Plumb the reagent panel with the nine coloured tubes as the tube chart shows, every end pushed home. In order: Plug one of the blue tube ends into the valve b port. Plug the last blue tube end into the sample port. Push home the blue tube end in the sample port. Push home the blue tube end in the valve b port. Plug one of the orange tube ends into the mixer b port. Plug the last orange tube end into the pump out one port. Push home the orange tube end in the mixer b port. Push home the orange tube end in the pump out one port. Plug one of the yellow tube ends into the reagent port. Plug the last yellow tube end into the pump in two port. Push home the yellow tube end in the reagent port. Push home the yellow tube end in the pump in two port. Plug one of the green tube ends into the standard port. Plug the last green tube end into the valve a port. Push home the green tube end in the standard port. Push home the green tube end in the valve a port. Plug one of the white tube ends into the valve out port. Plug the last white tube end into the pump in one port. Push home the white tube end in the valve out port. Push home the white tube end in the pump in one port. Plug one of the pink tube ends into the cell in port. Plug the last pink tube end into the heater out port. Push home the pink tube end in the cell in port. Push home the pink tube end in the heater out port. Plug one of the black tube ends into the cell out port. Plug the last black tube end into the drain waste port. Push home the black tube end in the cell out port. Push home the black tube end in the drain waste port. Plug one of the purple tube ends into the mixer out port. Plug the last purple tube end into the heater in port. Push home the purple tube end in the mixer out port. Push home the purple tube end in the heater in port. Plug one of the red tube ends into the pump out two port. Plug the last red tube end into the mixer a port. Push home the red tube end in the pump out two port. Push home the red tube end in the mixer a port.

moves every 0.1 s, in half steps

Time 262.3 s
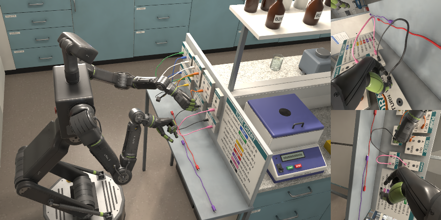C541 R537803551565559452559501581011t515528624i515566626m507544574r490540566l479539559e475834518 L568811623586541531471488595010t516471624i515436625m507456567r490459561l478460555e462812669

L474506494509502467500r500500502l500500502
L483504497505500479500m499500502r500500502
Lm499500502r500500502l500500502
Lr500500502
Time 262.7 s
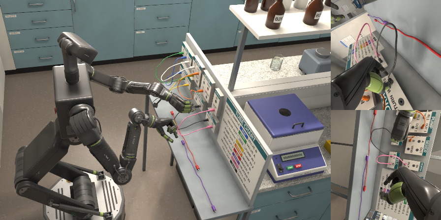C541 R537803551565559452559501581011t515528624i515566626m507544574r490540566l479539559e475834518 L565812622591525532470489595009t515470624i515436626m506457572r490459563l478460557e456819670

Lm500500502r500500502l501500502
Lr500500502
L498496501t500495500i501507500r500501502l501501502
L503498505500498500500
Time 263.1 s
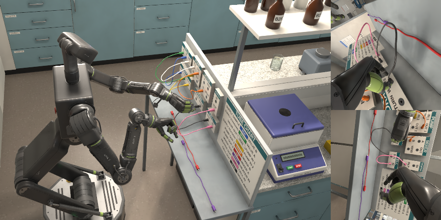C541 R537803551565559452559501581011t515528624i515566626m507544574r490540566l479539559e475834518 L565812622591525532470489595006t515468624i515438626m506457574r490459566l479461559e456818670

L508500509t500495500l500500501
L507500507500498500500t500498500i500504499
Lt500494498i501507497m500500499r500500499l500499499
Lt500498500i500501500m500500501r501500500l501500500
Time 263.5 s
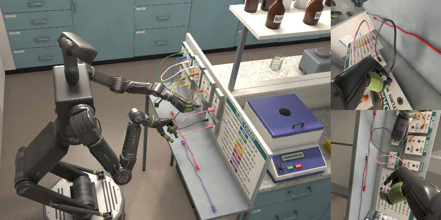C541 R537803551565559452559501581011t515528624i515566626m507544574r490540566l479539559e475834518 L567812623591526533469489594000t515464624i516445625m506457573r490460566l478461559e457818669

L498496501t500499500i500501500
L503496501t500496499i500504499m500499500r500500499l500500499
L509494499t500494498i501507498m500500497r499500497l500500497
L514494503t500493498
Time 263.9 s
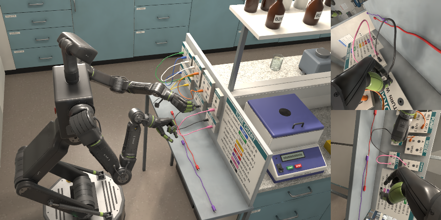C541 R536803551565559452559501581011t515528624i515566626m507544574r490540566l479539559e475834518 L567812622591526533469489594000t515464624i516446625m506456572r490460564l479461558e458818669

L516496509m500500497r500500497l501500497
Lt500494498m500500497r500500497
Lt500495499i501504499m500500497l500500498
Lt500496499i501503499m500500497r500499498l500499498
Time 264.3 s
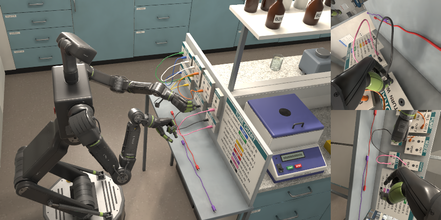C541 R536803550565559452559501581011t515528624i515566626m507544574r490540566l479539559e475834518 L567811622591526533469489595000t516464624i517446625m506456569r490460561l479461555e458817669

hold
Lt499497499i500502499
Lr500499500l500500501
L516502513t499495499i500504499
L522504519t500493498i501506498r500499499l500500499
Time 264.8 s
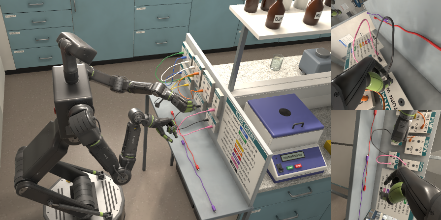C541 R536803550565559452559501581011t515528624i515566626m507544574r490540566l479539559e475834518 L568812622591526533469489595000t516464624i517446625m506456568r490459560l479460555e458817669

L526502521m500500499l500500499
L526502521
L528502520
hold
